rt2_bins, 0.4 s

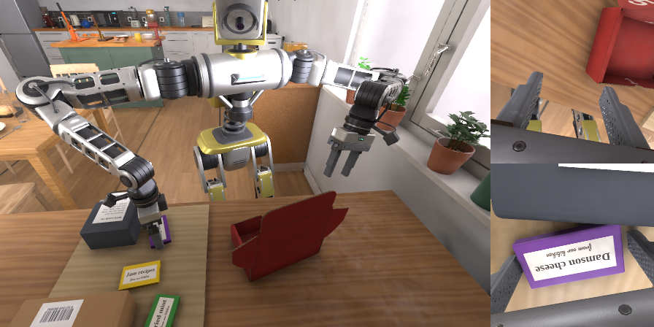R 262 -357 27, 0 0 -100, -100 -2 0, 108. L 398 142 186, 10 -27 -96, -1 -96 27, 60. Base. Camera 738 -285 564, -74 32 -59, 39 92 1

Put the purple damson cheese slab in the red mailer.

0 128 128 128 128 128 128 12 128 128 128 128 128 128 117 128 128 128
